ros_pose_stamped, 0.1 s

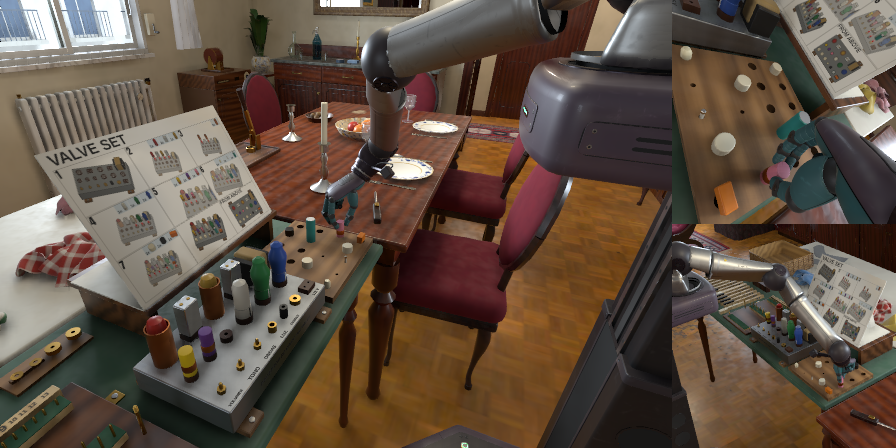R 519 -293 61, 0 0 -100, 77 64 0, 13, tips 15 33 123, 24 61 125, 6 61 125, -10 40 64, -21 39 58. Base. Camera 183 541 558, 34 -81 -49, -92 -40 2
pose: {position: {x: 0.5191, y: -0.2928, z: 0.0612}, orientation: {x: 0.425, y: 0.905, z: 0.000, w: 0.000}}
gripper: {position: 0.0133}
thumb: {thumb_x: 0.0154, thumb_y: 0.0327, thumb_z: 0.1235}
index: {index_x: 0.0239, index_y: 0.0607, index_z: 0.1253}
middle: {middle_x: 0.0064, middle_y: 0.0612, middle_z: 0.1245}
ring: {ring_x: -0.0098, ring_y: 0.0402, ring_z: 0.0637}
little: {little_x: -0.0211, little_y: 0.0390, little_z: 0.0576}
base: {forward: 0.0000, left: 0.0000, turn_left: 0.000}

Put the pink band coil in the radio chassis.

pose: {position: {x: 0.5191, y: -0.2928, z: 0.0791}, orientation: {x: 0.425, y: 0.905, z: 0.000, w: 0.000}}
gripper: {position: 0.0000}
thumb: {thumb_x: 0.0174, thumb_y: 0.0506, thumb_z: 0.1169}
index: {index_x: 0.0217, index_y: 0.0504, index_z: 0.1215}
middle: {middle_x: 0.0053, middle_y: 0.0529, middle_z: 0.1207}
ring: {ring_x: -0.0098, ring_y: 0.0402, ring_z: 0.0608}
little: {little_x: -0.0200, little_y: 0.0395, little_z: 0.0551}
